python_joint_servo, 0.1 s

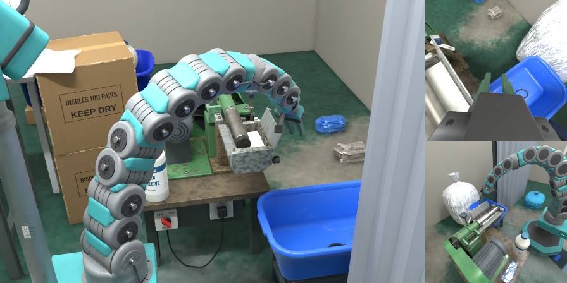R joints 52 10 10 20 -6 13 -22, 421 -585 593, 40 -35 -84, -65 -76 1, 24. Torso joints 179. Camera -925 -144 1401, 85 -11 -51, -15 -99 -4
arm.servo_j([0.907, 0.169, 0.167, 0.351, -0.102, 0.226, -0.381])
arm.gripper.move(0.024)
torso.move(0.179)

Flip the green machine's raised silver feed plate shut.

arm.servo_j([0.883, 0.157, 0.135, 0.362, -0.078, 0.224, -0.318])
